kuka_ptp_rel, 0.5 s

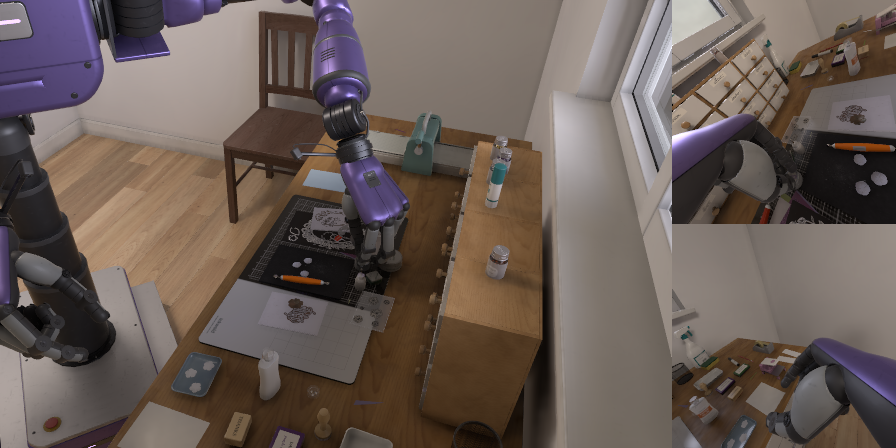R joints 88 16 -114 128 -164 90 -7, 618 74 921, 36 64 -68, 85 -52 -4, 37, tips 27 38 218, 26 126 219, 11 76 130, -17 70 116, -37 68 104. L joints 78 100 -106 120 45 -32 50, 532 717 800, 1 0 -100, -100 -9 -1, 6, tips 23 -66 218, 42 -94 220, 10 -102 220, -18 -75 98, -39 -73 89. Torso joints 479. Camera 1391 147 1684, -69 39 -61, 47 88 4

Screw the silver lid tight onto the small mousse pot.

R: PTP_REL {A1 -0.10, A2 0.05, A3 0.05, A4 -0.04, A5 -0.06, A6 -0.03, A7 -0.08}
R: GRIP(36.7)
L: PTP_REL {A1 -8.51, A2 -0.54, A3 8.46, A4 -5.97, A5 33.95, A6 8.95, A7 -45.85}
L: GRIP(0.0)
